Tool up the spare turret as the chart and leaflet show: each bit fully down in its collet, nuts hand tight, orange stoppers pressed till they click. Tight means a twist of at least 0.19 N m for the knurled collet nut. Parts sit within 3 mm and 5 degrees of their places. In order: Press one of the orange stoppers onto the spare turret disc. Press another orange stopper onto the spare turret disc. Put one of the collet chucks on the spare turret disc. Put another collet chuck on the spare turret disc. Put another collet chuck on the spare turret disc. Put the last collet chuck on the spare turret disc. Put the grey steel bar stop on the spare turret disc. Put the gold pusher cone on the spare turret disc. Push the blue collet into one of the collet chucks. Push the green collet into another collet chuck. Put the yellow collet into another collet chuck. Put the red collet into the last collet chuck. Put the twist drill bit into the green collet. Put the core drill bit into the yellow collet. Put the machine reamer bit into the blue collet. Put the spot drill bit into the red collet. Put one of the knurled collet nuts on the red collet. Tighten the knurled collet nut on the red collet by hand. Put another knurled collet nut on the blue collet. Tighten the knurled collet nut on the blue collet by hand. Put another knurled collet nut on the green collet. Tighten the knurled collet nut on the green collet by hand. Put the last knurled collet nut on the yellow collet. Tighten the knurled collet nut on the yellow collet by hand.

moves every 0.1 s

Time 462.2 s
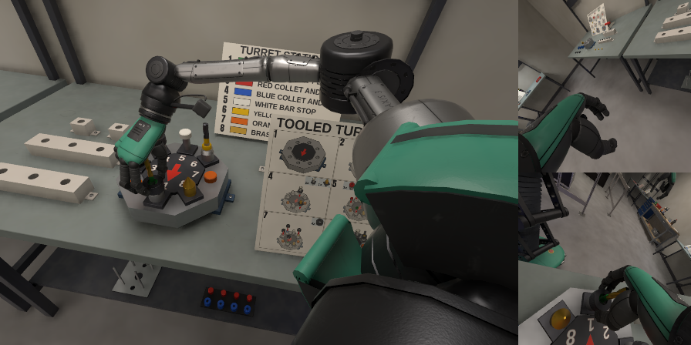C541 R450596347501600502437503422033t512522624i524570625m507569624r491540559l479540553e537530344 L356553216500600499578500437044t515483625i524424625m506424625r490459566l478461559e416532131 E449538

R500500498500552501500
R500500498500551501500
R500500498500547502500r499501498l500501499e527492495
R499500498500542502500
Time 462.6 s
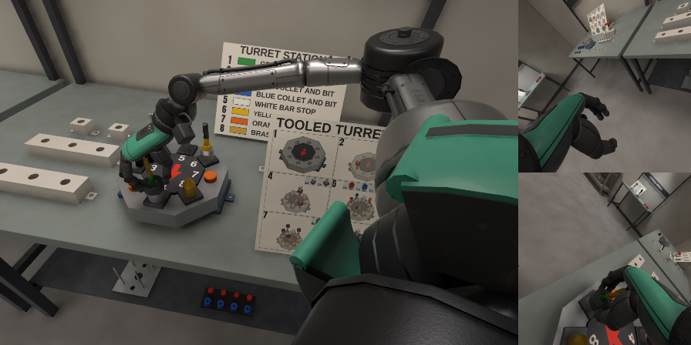C541 R450596347502600501402502481033t512522624i524570625m507569624r490541557l479540552e552528342 L356553216500600499578500437044t515483625i524424625m506424625r490459566l478461559e416531131 E449538

R499500498500540501500e513500497 Le499500500
R499500498500540500500e508509498
R499500499501540500500t509537486r500502499l500501499
R499500499501539500500
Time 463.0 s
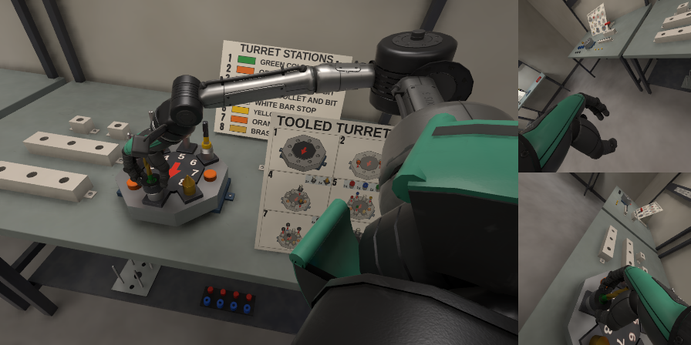C541 R450595347502600499407502537033t513522624i524570625m507569624r490542556l478541551e556528341 L356552215500600499578500437044t515483625i524424625m506424625r490459566l478461559e416531131 E449538

R498499499501538501500
R498499499501533501500
R498499498501525500500
R498499499501520500500
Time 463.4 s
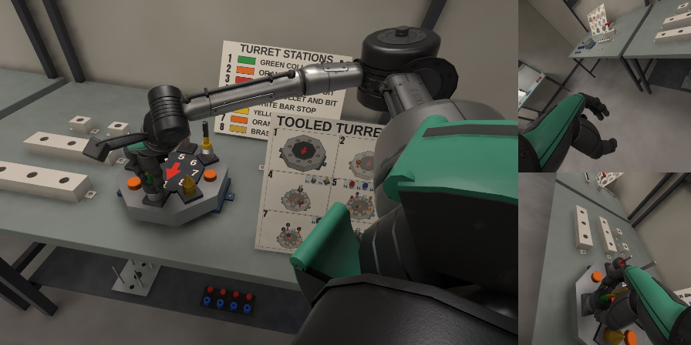C541 R450595347501600499429502570033t513522624i524570625m507569624r490543556l478542551e550528342 L356552215500600499578500437044t515483625i524424625m506424625r490459566l478461559e416531131 E449538

R498499499501519500500
R498499499501519500500
R498499499500518500500
R498499499500518500500
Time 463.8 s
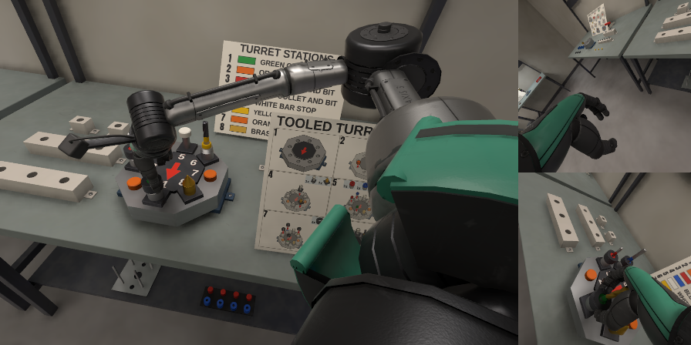C541 R450595347501600498453502588033t513522624i524570625m507569624r490543556l478542551e545527343 L356552215500600499578500437044t515483625i524424625m506424625r490459566l478461559e416531131 E449538

R498499499501519500500t509538486
R498499499501519500500
R498499499501518500500
R498499499500518500500
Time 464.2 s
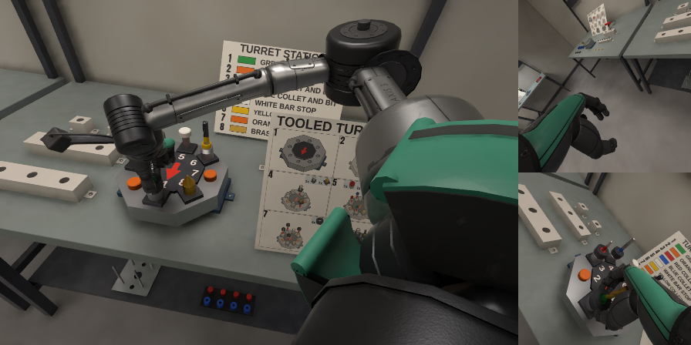C541 R451595347501600499478502598033t514522624i524570625m507569624r490543556l478542551e538527344 L356552215500600499578500437044t515483625i524424625m506424625r490459566l478461559e416531131 E449538

R498499499500519500500
R498499499501519500500e480496499
R498499499501519500500
R498499499501519500500
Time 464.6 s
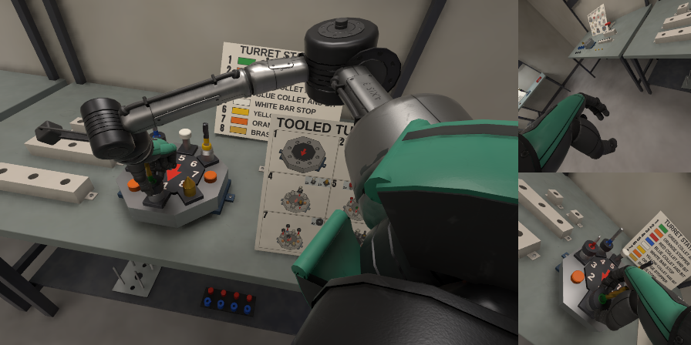C541 R450596347500600498506502600033t515522624i524570625m507569624r490543556l478542551e530527344 L356553216500600499578500437044t515483625i524424625m506424625r490459566l478461559e416532131 E449538

R498499500500518500500
R499499500500518500500
R499499500500519500500
R499499500501519500500
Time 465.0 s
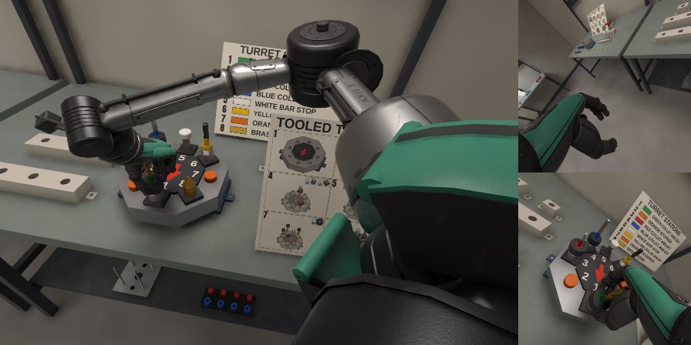C541 R451596347500600498532502595033t515522624i524570625m507569624r490543556l478542551e524528343 L356553216500600499578500437044t515483625i524424625m506424625r490459566l478461559e416532131 E449538

R499499500501519500500e484500497
R499499500500519500500
R499499500500519500500
R500499500500519500500
